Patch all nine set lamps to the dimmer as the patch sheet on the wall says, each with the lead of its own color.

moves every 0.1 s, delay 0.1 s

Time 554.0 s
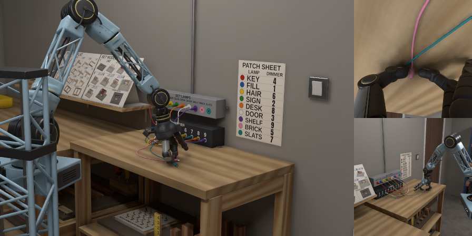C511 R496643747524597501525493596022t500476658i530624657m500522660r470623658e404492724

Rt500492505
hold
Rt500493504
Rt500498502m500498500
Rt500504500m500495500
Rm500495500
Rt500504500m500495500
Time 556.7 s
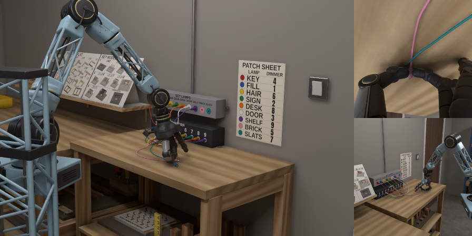C511 R496643746524597501525493596005t500479658i530614666m500508660r470616664e405492724

Rt500511495i500507495m500484490r500509493
Ri500518484r500513489
hold
Ri500508492
Ri500500499
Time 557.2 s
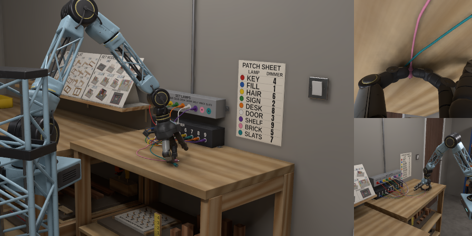C511 R496643746524597501525493596005t500479658i530628654m500508660r470622659e405492723

Ri500498502
hold
hold
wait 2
R501494500499501497500
R502484500499501494500
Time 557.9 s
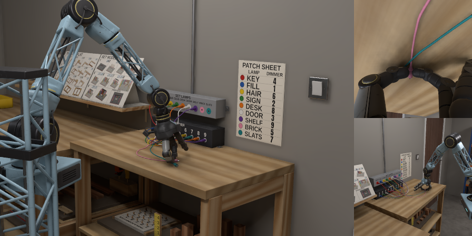C511 R497643746525597500526493596005t500480658i530625657m500508660r470622659e403492724

R503477500498501490500e473493498
R504474499498501486500e468494500
R503478500498501486500e466497506
R502482501498501488500e467502513
R503485501497501489500e467506518
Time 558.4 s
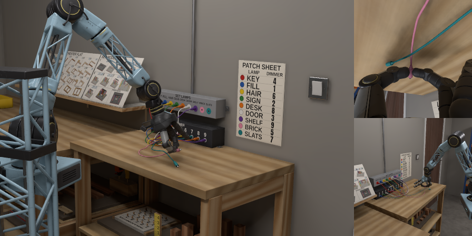C511 R499631746545589497525490596005t500480658i530625657m500508660r470622659e388489725

R503485501497501489500
R508485504498497489500
R516487507498491491500
R519494507499489496500
R516500506499490500500
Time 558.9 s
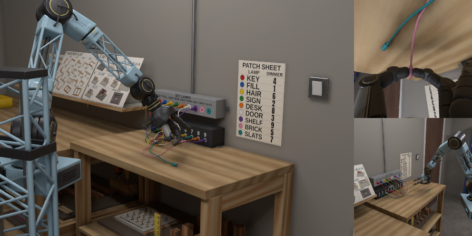C511 R505624749558581499515491598005t500480658i530625657m500508660r470622659e381491729

R514502506499491502500e525495487
R513503507499490503500e528495484
R513504505500491504500e530495482
R511507503500493506500e530496483
R509509503500495507500e530498485
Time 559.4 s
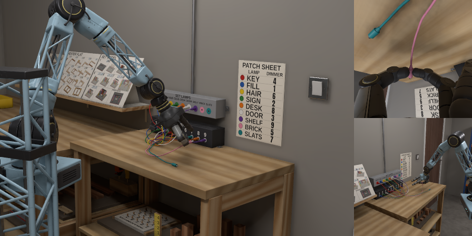C511 R512627752552585506499493600005t500480658i530625657m500508660r470622659e396489722

R508509503500495507500e529500486
R508510503500496508500e529502488
R507515502500497511500e532506493
R506521501500498514500e535510499
R506523502500499515500e537513500
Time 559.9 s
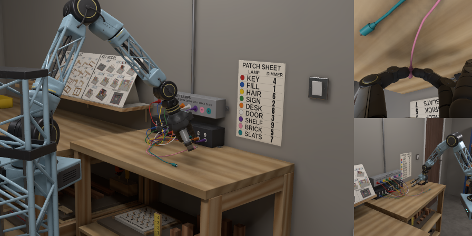C511 R516634753536593509494493600005t500480658i530625657m500508660r470622659e412492718

R505523502500499514500e537514498
R503520500500499509500e527512498
R501514499500500504500e515507500
R500507500
hold
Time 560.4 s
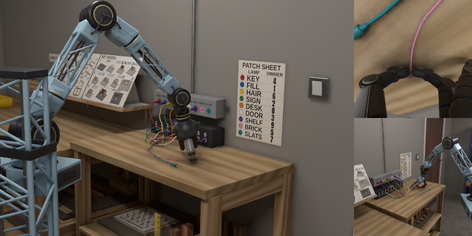C511 R517643754522597509494493600005t500480658i530625657m500508660r470622659e423497718

hold
hold
Rt500508496m500488493r500504497
Rt500503499i500501500m500496498r500501499
Rt500499500m500501500r500499500
hold
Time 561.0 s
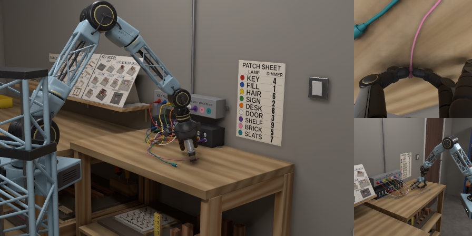C511 R517643754522597509494492600005t500480658i530625657m500508660r470623658e423497718

Rt500498500m500501500r500497503
Rm500501500
Rt500496500m500504500
Rt500494500m500509500r500502498
Rt500494500m500512500
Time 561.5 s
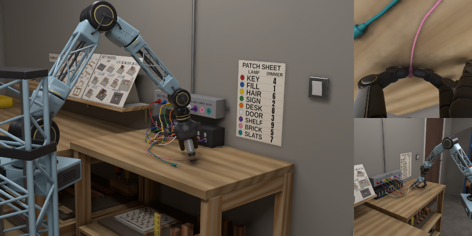C511 R517643754522597509494492600011t500477658i530625657m500511660r470620661e423497718

Rt500497500r500504497
Rt500500499m500505500r500504496
Rt500502500
Rt500503500
R501502500
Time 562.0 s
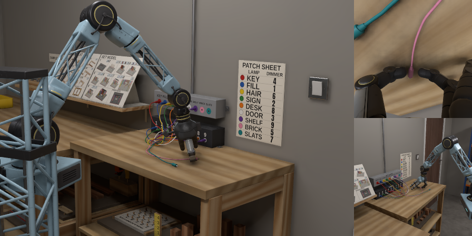C511 R517643754522597509494492600024t500474658i530625657m500522660r470624657e423497718

R502505500
hold
hold
hold
Rt500502501m500496500
Rt500503501m500495500
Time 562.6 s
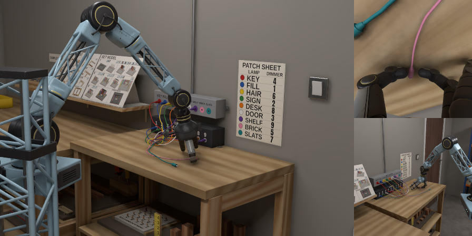C511 R517644754522597508494493600022t500476657i530625657m500522660r470624657e424497718

Rt500503501m500495500
Rt500503501m500494500
Rt500503501m500495500
Rt500503501m500494500
Rt500503501m500494500
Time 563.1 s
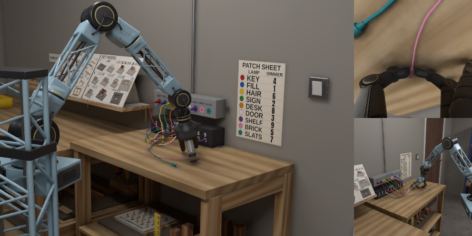C511 R518644753523597508494493600009t500481657i530625657m500513661r470624657e424497718

Rt500499500m500499499
R499503501t500507496i500498502m500487491r500497503
Rt500516490i500494505m500474480r500494505
Rt500522486i500491507m500467473r500493506
Rt500522486i500492506m500468474r500492506
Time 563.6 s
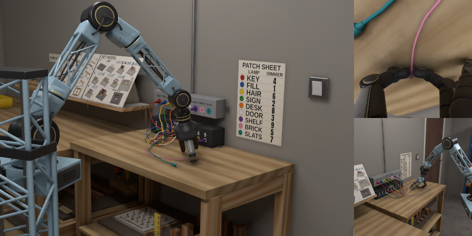C511 R517644754523597508494493600005t500482657i530619662m500510659r470619661e424497718

Rt500523485i500492506m500466474r500492506
Ri500492506m500466473r500492506
Rt500523485i500492505r500492505
Ri500492505r500492505
Rt500523484i500492505r500492505
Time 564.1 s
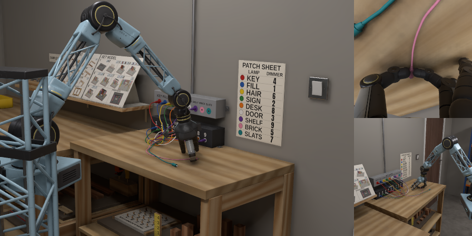C511 R517644754522597509494492599004t500482657i530613666m500510660r470607670e424497718

Ri500513490r500517488
Ri500517485r500520485
Rt500523484i500518483r500518486
Ri500506494
Ri500501499m500466472
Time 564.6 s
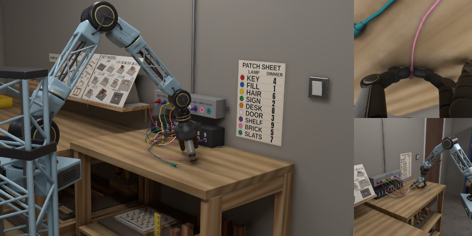C511 R517644754522597509494492600004t500483657i530627655m500510660r470626655e424497718

Ri500499501
Ri500498501
hold
hold
hold
R500493499
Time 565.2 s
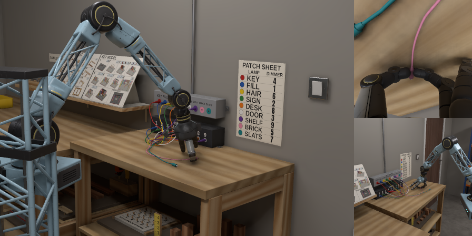C511 R517644754523597509494492600004t500483657i530620661m500510660r470627655e424497718

R500481499
R500468500
R500460503500499500500
R500457509502496501500
R500456517504494501500
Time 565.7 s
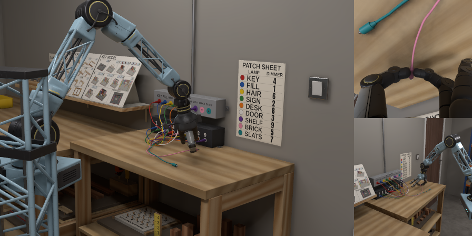C511 R517630755522597510493492599004t500483657i530620661m500510660r470627655e417491712

R499459529507490502500
R498464542510486504500
R499467546511483505500e511501492
R499468547511483506500
R498468548511483506500
